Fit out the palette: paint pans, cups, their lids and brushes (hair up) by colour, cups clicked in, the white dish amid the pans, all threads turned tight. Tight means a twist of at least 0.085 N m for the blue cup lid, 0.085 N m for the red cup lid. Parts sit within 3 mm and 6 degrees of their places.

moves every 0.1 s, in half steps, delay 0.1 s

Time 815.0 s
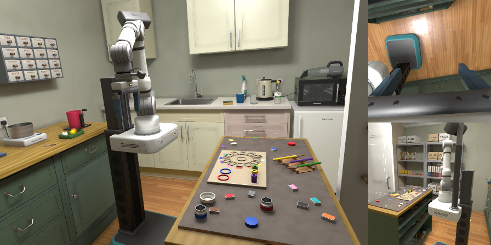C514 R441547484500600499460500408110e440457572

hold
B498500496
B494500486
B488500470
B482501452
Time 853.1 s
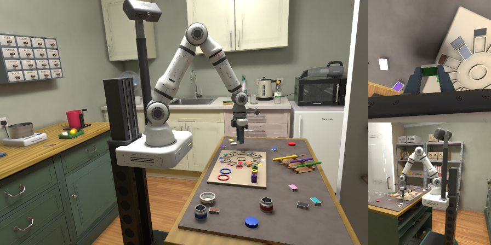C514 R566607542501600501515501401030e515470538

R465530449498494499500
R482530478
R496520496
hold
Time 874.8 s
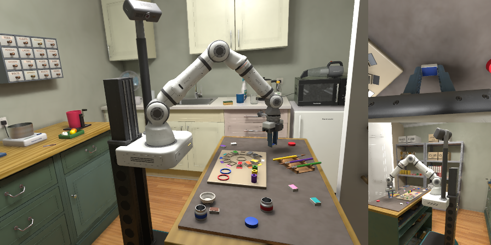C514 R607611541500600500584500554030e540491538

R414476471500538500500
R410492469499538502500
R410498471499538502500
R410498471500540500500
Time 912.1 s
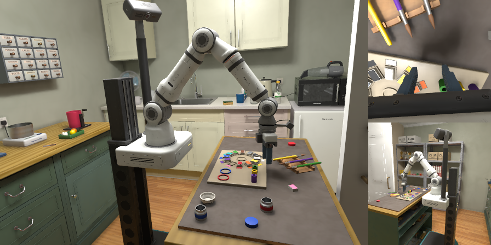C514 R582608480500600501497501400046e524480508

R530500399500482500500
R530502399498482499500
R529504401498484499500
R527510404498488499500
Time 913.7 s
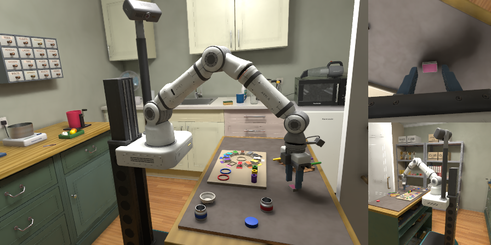C514 R593616445500600500516500401046e532500487

R500516500
R500508500
hold
hold
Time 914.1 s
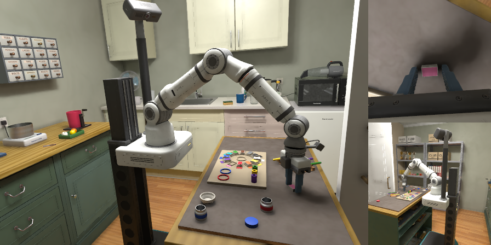C514 R593619445500600500516500401046e533502486

R500498500500500500481
hold
hold
hold
hold
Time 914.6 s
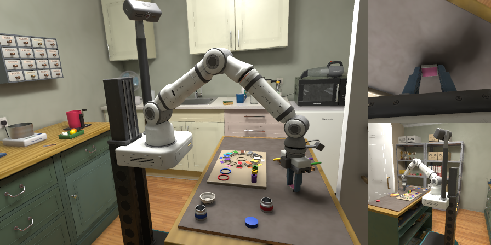C514 R593619445500600500516500401030e533502486

hold
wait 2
R499482502
R499460502500502500500
R496428504500508500500
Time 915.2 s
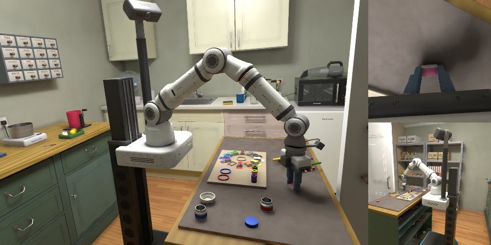C514 R593616445500600500516500401030e533501486

R489408513499516502500
R476402530500526500500
R461416552500534500500
R445448571500538500500
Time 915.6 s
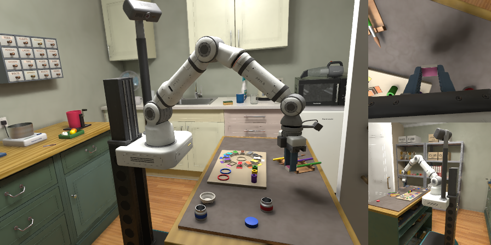C514 R589598450501600500502500400030e526490492

R434478583500538500500
R429496590502538501500
R428498591502538501500
R428500591501538503500
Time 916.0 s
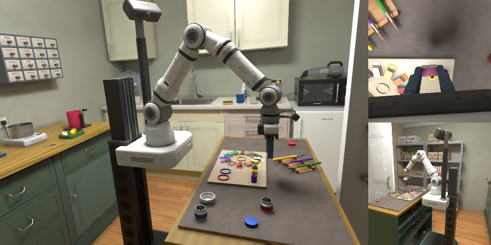C514 R576594467501600500474500403030e516476502

R430500592501538503500
R431500591502540501500
R430502588500540500500
R431516586500538500500
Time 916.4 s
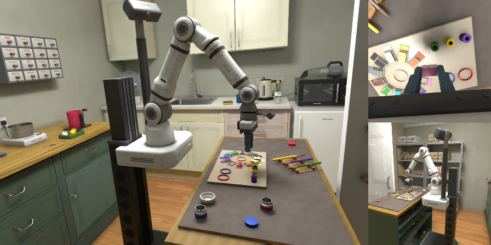C514 R561594486500600500448500415030e506467513

R438534581500536500500
R455564558502532501500
R474586534502524501500
R488578514502514501500
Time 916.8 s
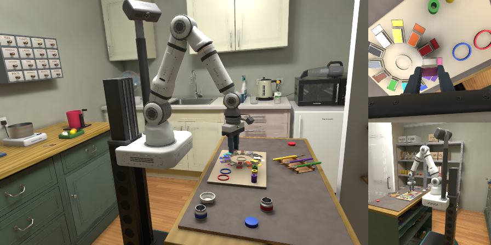C514 R549606501500600500427500431030e507467518

R496552504500506500500
R497524501
hold
hold
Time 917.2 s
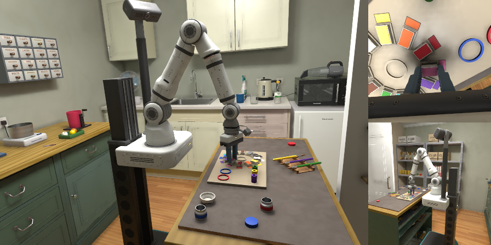C514 R548614502500600500425500433030e513470515

hold
R500502500
R501504498
R501506498501500498500
R500508500
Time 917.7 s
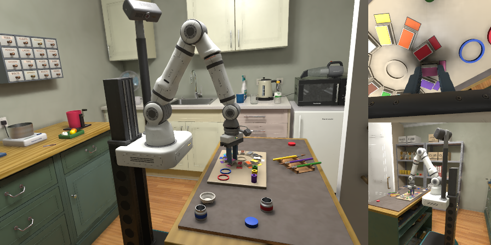C514 R548614502500600500426500433030e513470515

R498508499
R500506500
hold
hold
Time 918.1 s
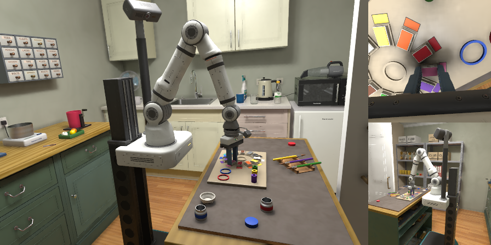C514 R548616502501600500425501433030e514471514

R500500500500500500510
R500500500500500500507
hold
hold
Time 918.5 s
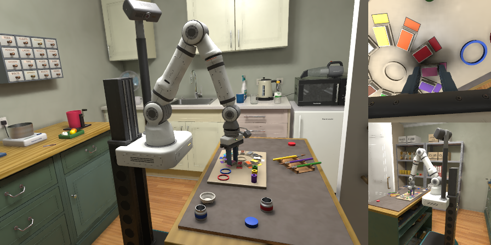C514 R548616502501600500425501433037e514471514

R500498500
R500486500
R496472494
R482466469500498500500
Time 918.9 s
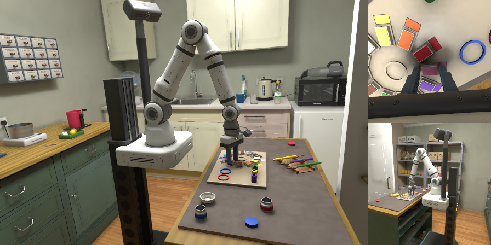C514 R548613501501600500425501433037e512470515

R468468439500496500532
R456478418500496500500
R453488410500494500500
R451496409499494502500
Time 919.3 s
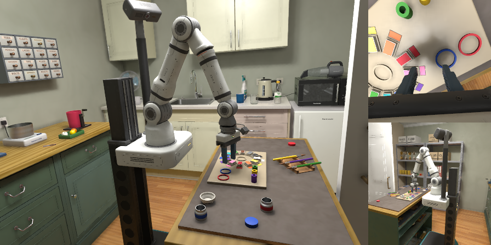C514 R541608488501600500427501431053e505467511

R452500407499494502500
R450500408499494502500
R450500408499492502500
R451500409499492502500
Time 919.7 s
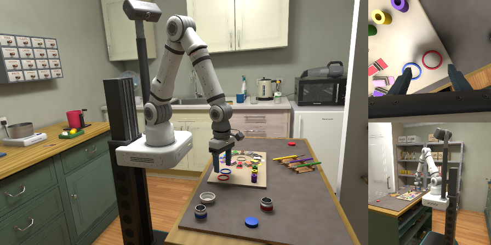C514 R531608469500600501431501428069e499468502

R452502407498492499500
R450502406498494499500
R450502406499494502500
R455504411499494502500
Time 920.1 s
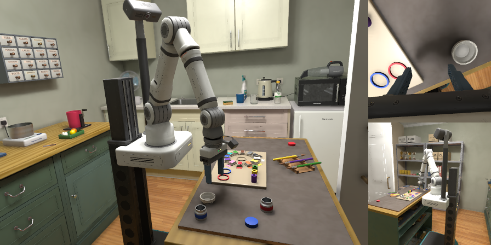C514 R521608449501600500434501424069e494470492

R458510419
R470514443500498500500
R484518470
R495512488
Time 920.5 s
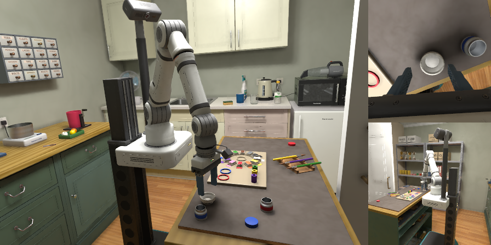C514 R513610435501600501437501423069e490474482

R499504497497500501500
hold
R499500502
hold
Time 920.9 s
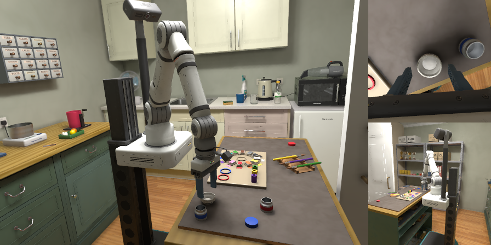C514 R513611434500600500437500423069e490475480

R500506500
R501512503
R501522503
R500526500
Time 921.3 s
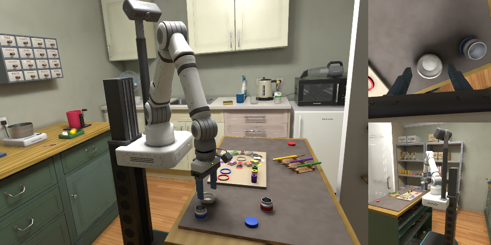C514 R513613434500600500437500423069e491476480

R500524500
R500518500
hold
hold
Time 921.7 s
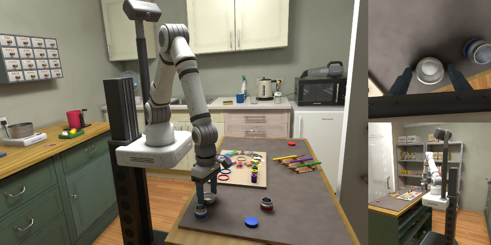C514 R513618434500600500437500423069e492479477

R500498500500500500480
R500500500
hold
hold
hold
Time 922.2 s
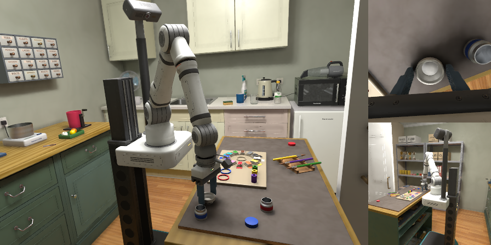C514 R513618434500600500437500423058e492479476

hold
hold
R500500500500500500496
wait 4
R500482500
R499462502
R502432505
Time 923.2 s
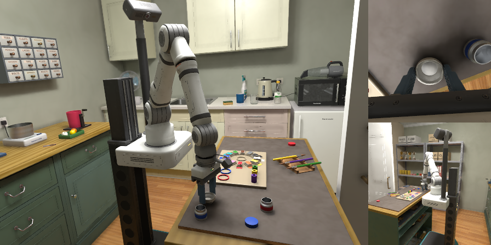C514 R513617434500600500437500423053e492478477

R507410512
R519402529
R531414551
R545446571
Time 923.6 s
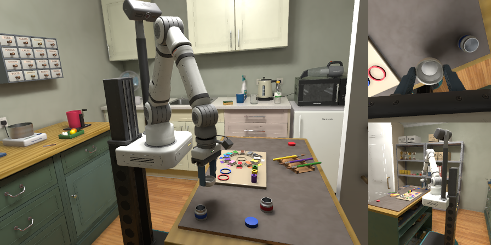C514 R515600437500600500437500423053e487469490

R553478587
R558496594
R559500596
R559500596
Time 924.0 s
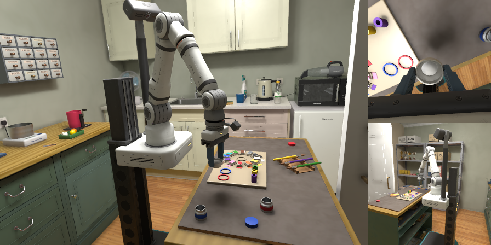C514 R527593457500600500437499423053e489463505

R558500596
R559500596
R559500596
R559500596
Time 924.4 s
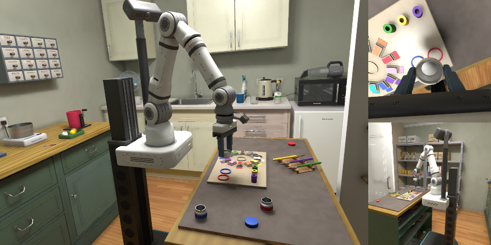C514 R538593475500600499437499423053e492462512

R559502596
R559502596
R560504595
R558518591
